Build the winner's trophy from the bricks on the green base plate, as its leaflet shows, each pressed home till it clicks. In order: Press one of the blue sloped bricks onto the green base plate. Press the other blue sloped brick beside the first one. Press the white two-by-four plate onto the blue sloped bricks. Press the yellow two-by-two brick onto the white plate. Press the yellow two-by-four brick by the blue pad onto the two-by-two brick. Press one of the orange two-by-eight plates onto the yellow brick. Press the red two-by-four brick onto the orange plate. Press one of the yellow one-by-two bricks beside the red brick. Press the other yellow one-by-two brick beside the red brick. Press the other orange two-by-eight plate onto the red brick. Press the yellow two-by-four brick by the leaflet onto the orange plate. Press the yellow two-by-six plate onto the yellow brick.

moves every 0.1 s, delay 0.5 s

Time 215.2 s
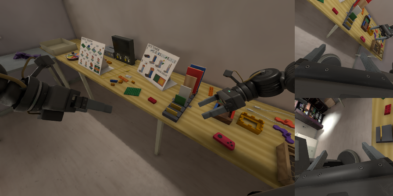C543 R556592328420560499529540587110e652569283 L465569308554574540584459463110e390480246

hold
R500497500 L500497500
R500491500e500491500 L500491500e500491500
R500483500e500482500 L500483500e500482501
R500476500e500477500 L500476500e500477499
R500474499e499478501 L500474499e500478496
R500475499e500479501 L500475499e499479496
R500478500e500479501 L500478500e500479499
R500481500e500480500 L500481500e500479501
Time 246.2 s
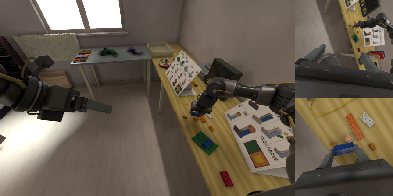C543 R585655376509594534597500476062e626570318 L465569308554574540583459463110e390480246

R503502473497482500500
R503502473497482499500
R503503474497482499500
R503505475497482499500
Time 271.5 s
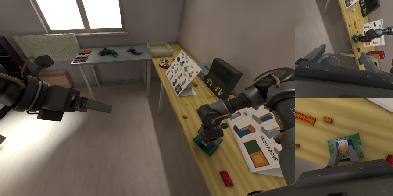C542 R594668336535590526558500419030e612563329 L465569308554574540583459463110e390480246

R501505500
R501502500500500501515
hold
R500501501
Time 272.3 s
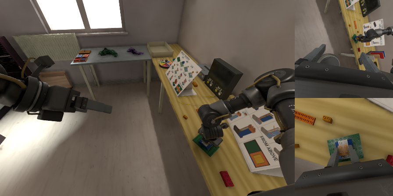C542 R595668336535590525558500419030e613563328 L465569308554574540583459463110e391480246

hold
R500491500
R500480500
R500469500500499500500
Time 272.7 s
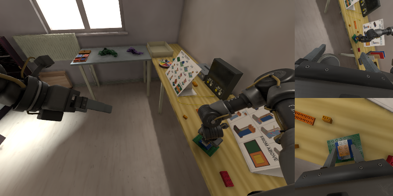C543 R594668335535590525558500419045e613563328 L465569308554574540584459463110e390480245

R499462500500498500500
R498456502500497500500
R497453505500496500500e504461493
R493454510500494500500e497454494
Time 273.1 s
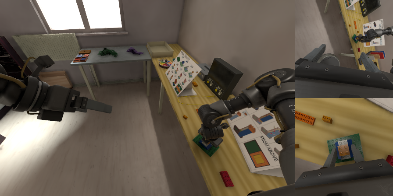C543 R594667335535590525558500419045e613562328 L465569308554574540584459463110e390480245

R488456515500491500539e496456493
R482463521500488499500e495466495
R476471527499486500500
R471482530499484500500
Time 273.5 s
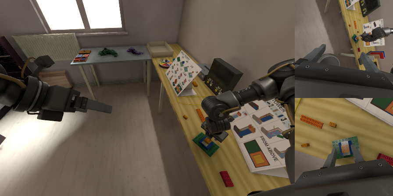C543 R594652336534590526561500421045e616551326 L465569308554574540583459463110e390480246

R469491530500484500500
R470497526500485500500
R474499521500487500500
R480499515500490500500
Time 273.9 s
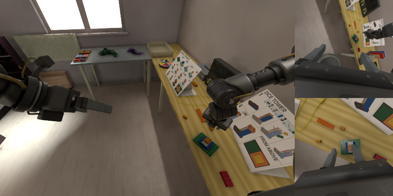C542 R589634342530590531570501429054e615534323 L465569308554574540583459463110e390480246

R486499510500494501500
R492500505
hold
R500500500
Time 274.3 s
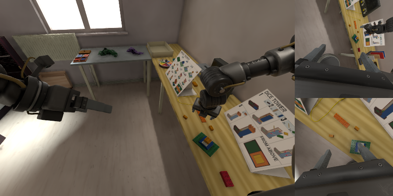C543 R578628352524590535583500444084e610531325 L465569308554574540584459463110e390480246

hold
hold
B502500500
B506500500
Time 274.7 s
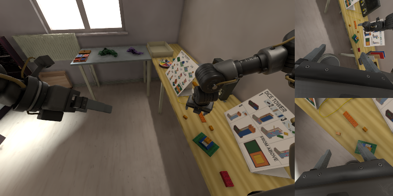C543 R570628359519591537589500455084e607532327 L465569308554574540584459463110e390480246

B511500500
B516500500
B520500500
B524500500
B529500501
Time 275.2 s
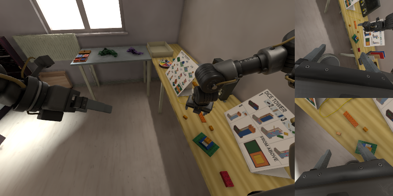C542 R570628359519591538589500455084e607532327 L465569308554574540584459463110e390480246

B533500501
B537500500
B541500500
B544500500
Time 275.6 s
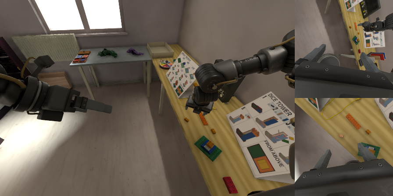C542 R570628359519591538589500455084e607532326 L465569308554574540584459463110e390480244

B547500500
B551500500
B554500500
B558500500
